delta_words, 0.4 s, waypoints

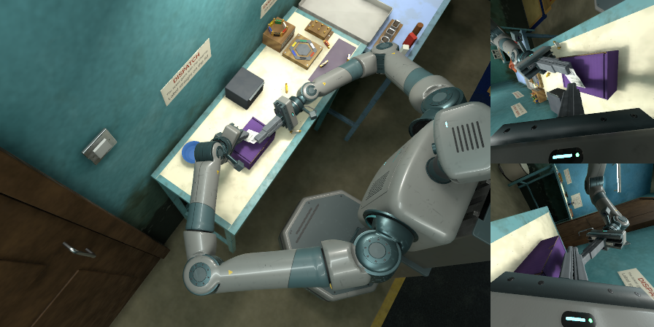R 70 1126 513, -72 8 -69, -35 -90 26, 0. L 18 1117 524, 42 71 57, -41 71 -57, 0. Base. Camera 2083, 2 94 35, 100 -2 0

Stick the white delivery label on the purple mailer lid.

R down 19 near 1 tipaway 0 close 1 L right 6 down 28 away 18 cw 1 B500500500
